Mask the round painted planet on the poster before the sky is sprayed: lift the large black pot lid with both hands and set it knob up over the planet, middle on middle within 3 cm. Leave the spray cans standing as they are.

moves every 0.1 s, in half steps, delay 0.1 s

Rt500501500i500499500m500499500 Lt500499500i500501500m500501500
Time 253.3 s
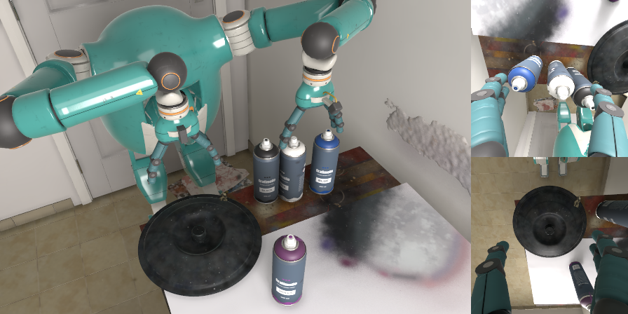C542 R466650411500600500592500540126t500425646i512574647m488574647e394605397 L538651435500600500408500461126t500575645i512426647m488426647e574603500

R494502498501500498500t500509500i500491500m500491500 L489490494t500491500i500509500m500509500
R489508496502502494500t500512500i500488500m500488500 L474472484500504500500t500488500i500512500m500512500
R476514489504504489500t500511500i500489500m500489500 L451462472498508499500t500489500i500511500m500511500
R466520483505504485500t500508499i500490499m500490499 L431462462499510497500t500492500i500511500m500511500
R458526481507506481500t500506500i500489500m500489500 L418474456499510497500t500493500i500511500m500511500
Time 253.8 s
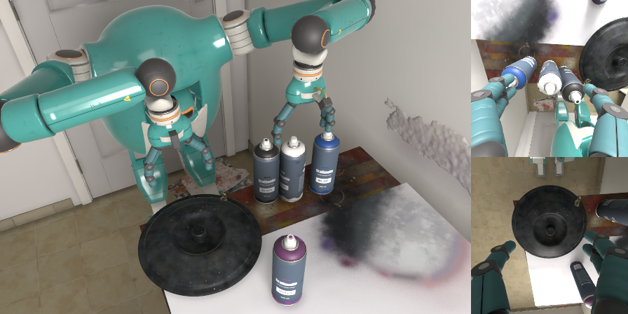C542 R462653409506600502592493538107t500438646i512561647m488561647e388607396 L531645431500600499407500464107t500563646i512439647m488439647e572601495

R454530479508506477500t500506500i500489500m500489500 L413490452496512499500t500494500i500511500m500511500
R452532479508506477500t500506500i500488500m500488500 L414510454496514499500t500494500i500511500m500511500e457494431
R452532479508508477500t500507500i500489500m500489500 L415528459496514499500t500494500i500511500m500511500e454502432
R454532479506508477500t500508500i500490500m500490500 L418542462496512499500t500493500i500510500m500510500e455508437
R456532480508506477500t500508500i500495500m500495500 L422552463498512499500t500492500i500504500m500504500
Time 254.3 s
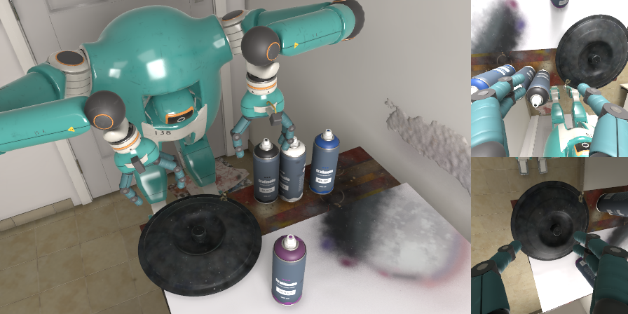C542 R450661404527596508591472531080t500447646i512544647m488544647e363615400 L507647419502600497403501476081t500553646i512455647m488455647e560599475

R458530481507506479500t500509500i500496500m500496500 L427556465498512499500t500491500i500504500m500504500
R459532483507506479500t500509500 L429564468496512499500t500491500
R464534483507506479500t500501500i500495500m500495500 L430564470496512499500t500495499i500508499m500508499
R466536483507506479500t500512498i500487498m500487498 L432566471498512499500t500500499i500501500m500501500
R468538484507506481500t500504499i500497499m500497499 L434568472496512499500t500496500i500503500m500503500
